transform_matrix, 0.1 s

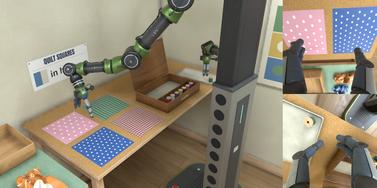R 335 -383 111, 0 0 -100, -61 79 0, 33, tips 0 -26 146, 12 25 147, -12 25 147. L 442 594 167, 0 0 -100, -100 0 0, 126, tips 0 75 145, 12 -74 147, -12 -74 147. Base. Camera -760 1213 965, 66 -58 -48, -67 -74 -4
right matrix: -0.791 -0.611 0.000 0.335 -0.611 0.791 0.003 -0.383 -0.002 0.002 -1.000 0.111; gripper: 0.033; thumb: 0.000 -0.026 0.146; index: 0.012 0.025 0.147; middle: -0.012 0.025 0.147
left matrix: 0.000 -1.000 -0.002 0.442 -1.000 0.000 -0.002 0.594 0.002 0.002 -1.000 0.167; gripper: 0.126; thumb: 0.000 0.075 0.145; index: 0.012 -0.074 0.147; middle: -0.012 -0.074 0.147
base: 0.000 0.000 0.000

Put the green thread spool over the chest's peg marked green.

right matrix: -0.856 -0.517 -0.001 0.335 -0.517 0.856 0.003 -0.437 -0.001 0.003 -1.000 0.097; index: 0.012 0.024 0.147
left matrix: 0.000 -1.000 -0.001 0.442 -1.000 0.000 -0.001 0.594 0.001 0.001 -1.000 0.167
